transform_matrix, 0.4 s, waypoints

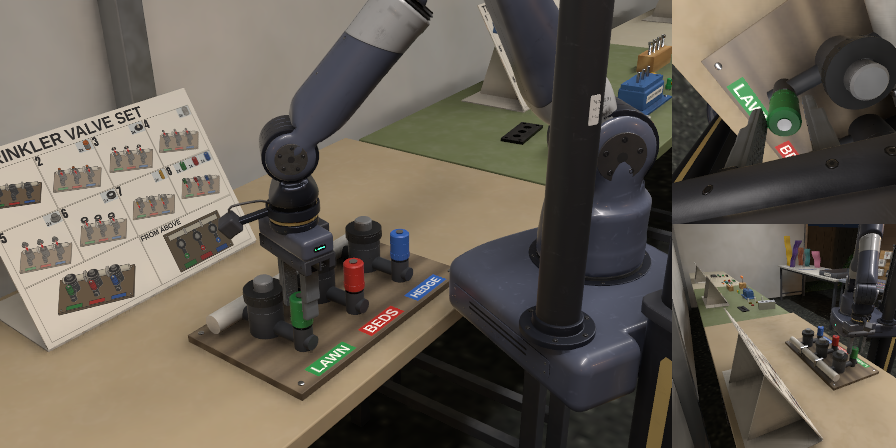R 177 394 85, 0 0 -100, 98 20 0, 37. Base. Camera -671 701 646, 82 -36 -44, -42 -91 -5
matrix: -0.202 0.979 0.002 0.177 0.979 0.202 0.002 0.394 0.002 0.002 -1.000 0.085; gripper: 0.037
base: 0.000 0.000 0.000

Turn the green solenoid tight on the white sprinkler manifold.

matrix: -0.203 0.979 0.001 0.177 0.979 0.203 0.002 0.394 0.001 0.002 -1.000 0.124
